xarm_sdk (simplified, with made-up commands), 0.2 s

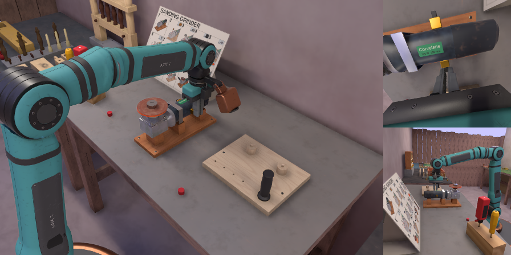R 558 406 99, 0 -1 -100, 84 54 0, 7. Base. Camera 341 -538 810, 16 76 -63, 98 -20 0
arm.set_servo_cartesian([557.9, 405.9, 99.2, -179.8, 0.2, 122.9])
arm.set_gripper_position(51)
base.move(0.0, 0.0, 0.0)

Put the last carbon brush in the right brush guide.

arm.set_servo_cartesian([555.4, 410.6, 99.7, -179.8, 0.1, 122.9])
arm.set_gripper_position(0)
base.move(0.1, -0.1, 0.0)
